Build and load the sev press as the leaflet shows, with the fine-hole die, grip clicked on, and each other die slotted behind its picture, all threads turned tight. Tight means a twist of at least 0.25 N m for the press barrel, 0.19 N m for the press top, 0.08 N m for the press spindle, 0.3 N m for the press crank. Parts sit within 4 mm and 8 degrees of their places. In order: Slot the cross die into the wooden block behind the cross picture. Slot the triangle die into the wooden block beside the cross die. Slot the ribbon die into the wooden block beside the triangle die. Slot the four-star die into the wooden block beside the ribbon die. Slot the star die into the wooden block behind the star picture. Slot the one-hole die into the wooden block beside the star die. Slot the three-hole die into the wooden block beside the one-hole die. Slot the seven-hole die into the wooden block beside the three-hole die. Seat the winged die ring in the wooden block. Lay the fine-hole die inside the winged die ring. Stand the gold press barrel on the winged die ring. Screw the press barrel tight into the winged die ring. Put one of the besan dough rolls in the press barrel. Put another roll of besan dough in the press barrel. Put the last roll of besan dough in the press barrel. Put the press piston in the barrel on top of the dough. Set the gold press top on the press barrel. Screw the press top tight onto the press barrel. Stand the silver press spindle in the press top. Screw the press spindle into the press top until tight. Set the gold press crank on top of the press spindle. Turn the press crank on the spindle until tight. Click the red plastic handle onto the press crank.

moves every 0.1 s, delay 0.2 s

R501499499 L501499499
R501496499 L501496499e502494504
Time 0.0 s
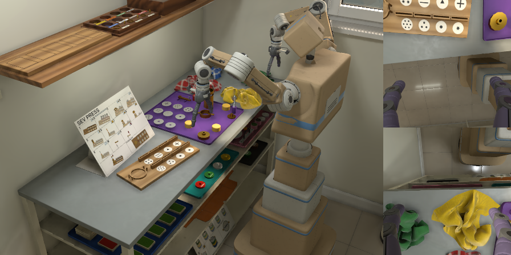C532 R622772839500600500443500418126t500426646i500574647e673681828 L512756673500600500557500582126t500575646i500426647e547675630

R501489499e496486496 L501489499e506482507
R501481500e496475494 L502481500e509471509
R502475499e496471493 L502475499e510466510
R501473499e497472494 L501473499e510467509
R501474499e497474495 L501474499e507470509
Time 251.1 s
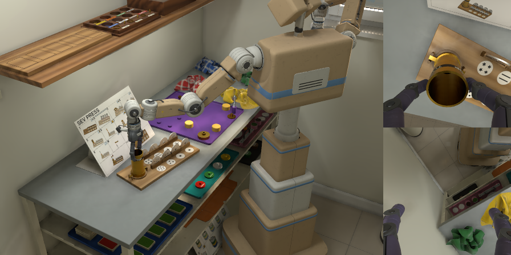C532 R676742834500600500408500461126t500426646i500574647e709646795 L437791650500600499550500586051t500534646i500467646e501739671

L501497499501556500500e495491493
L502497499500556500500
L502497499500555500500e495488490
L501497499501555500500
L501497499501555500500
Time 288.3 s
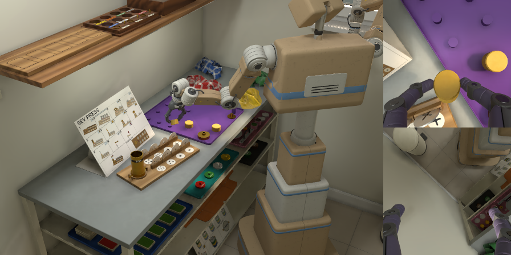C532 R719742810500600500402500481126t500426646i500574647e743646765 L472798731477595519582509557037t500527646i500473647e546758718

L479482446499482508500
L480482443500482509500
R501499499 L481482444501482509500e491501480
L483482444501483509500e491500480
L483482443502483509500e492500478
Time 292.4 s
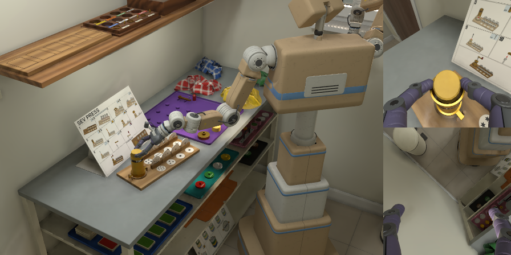C532 R719742810500600500402500481126t500426646i500574647e743646765 L438787650423562488485500599041t500529646i500471647e542760686

L501499499t500506500
Lt500503500
hold
hold
L501486499499501501500t500502500i500498500
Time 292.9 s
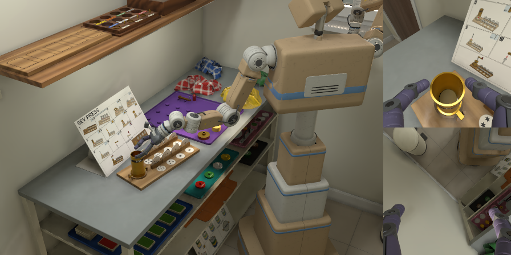C532 R719742810500600500402500481126t500426646i500574647e743646765 L438787650423562488485500599055t500536646i500465647e542760686

L503475500496504502500
L512477503486514505500t500501500i500499500
L522488509477524507500
L534497521474529506500
L542502533474530503500e547511492
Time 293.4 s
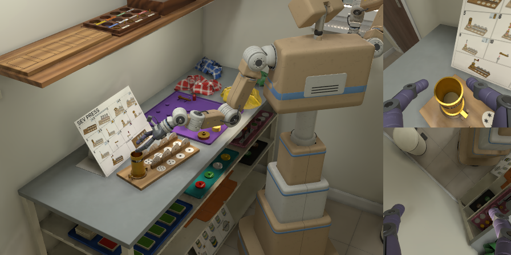C532 R719742810500600500402500481126t500426646i500574647e743646765 L442779652417555492503519598058t500537646i500463647e547762685

L543503543477527500500
L540503548482524497500
L539503552486523495500
L537503551489521494500
L536503551491520493500e519497485
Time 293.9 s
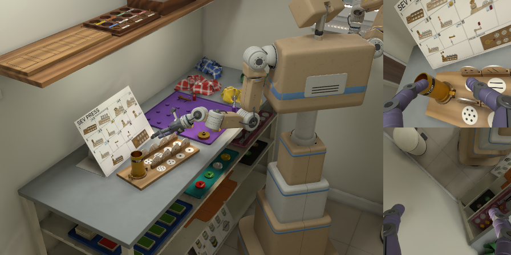C532 R720742810500600500402500481126t500426646i500574647e743646765 L466781678419557512548554569058t500537646i500463647e568766684

L535503551492519492500e515492465
L536504551494519491500e507486449
L538506551496519490500e494479442
L539507550497519490500e478473441
L539508549498519489500e461468445
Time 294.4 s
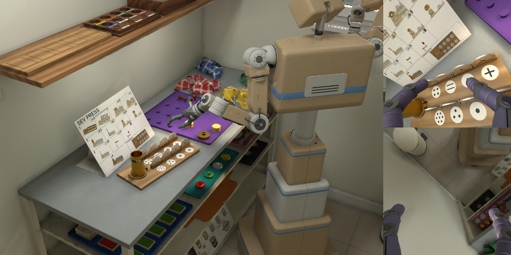C532 R720742810500600500402500481126t500426646i500574647e743646765 L484782703432569526572554544058t500537646i500463647e574761666

L542510548500520488500e448463453
L543512545501520487500e446466470
L546514543502521486500e453474486
L545515540504521485500e469489501
L545517537507522484500
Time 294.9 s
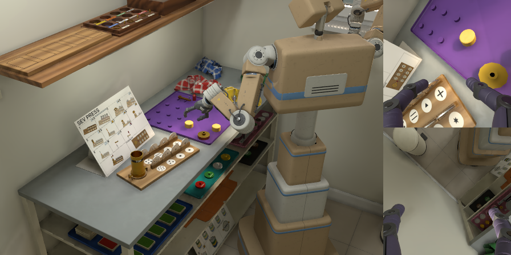C532 R719742810500600500402500481126t500426646i500574647e743646765 L509789731463581546593536512058t500537646i500463647e550746648

L544518534509522484500
L538518528511522484500
L533519523513521484500
L524518515515519484500
L516516509515517485500
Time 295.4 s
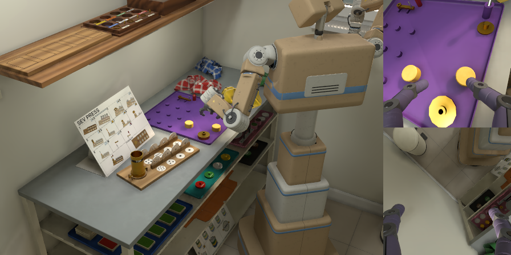C532 R720742810500600500402500481126t500426646i500574647e743646765 L530799748508575566597509478058t500537646i500463647e549750654

L508516504512512489500
L503515501508507493500
L501509499
hold
L501500499500500500500
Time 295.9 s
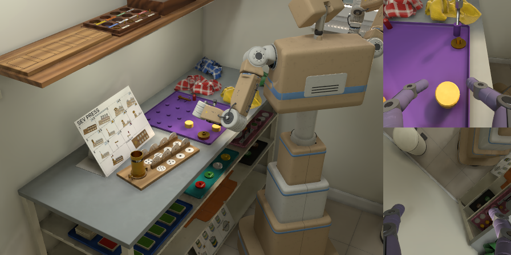C532 R719742810500600500402500481126t500426646i500574647e743646765 L534806750528562574593500464058t500537646i500463647e547751658

hold
L500499499
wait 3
L500499498
hold
hold
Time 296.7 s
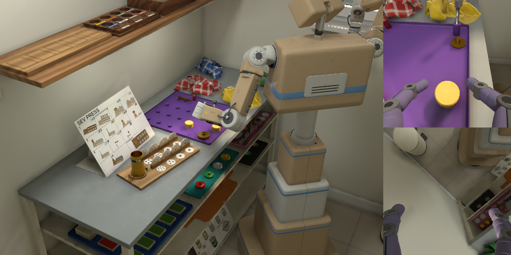C532 R719742810500600500402500481126t500426646i500574647e743646765 L534806750528562573593500464058t500537646i500463647e547751658

hold
L500505499
L500512499
L500516499
L499517500
L499515499500500500500
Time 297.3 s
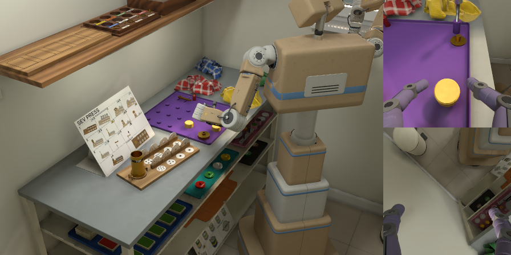C532 R719742810500600500402500481126t500426646i500574647e743646765 L534810749529562573593500464058t500537646i500463647e547752659

L500511499
L500505499
hold
L500499499
hold
